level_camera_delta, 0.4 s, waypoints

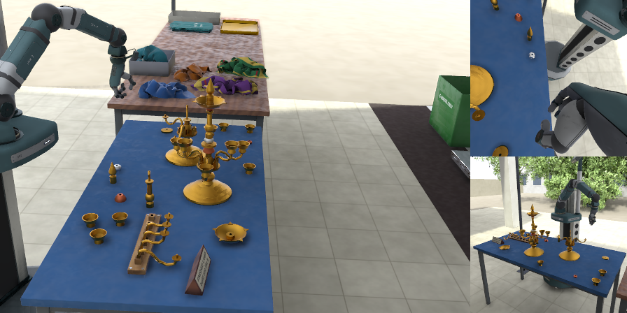R -411 696 2076, 45 80 41, -59 61 -54, 10, tips 18 29 106, 17 65 108, 6 44 74. Base. Camera 931, 2 42 91, 100 -4 0

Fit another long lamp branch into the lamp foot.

R501500500500500500500t500499500i500500500m500499500 B608501514
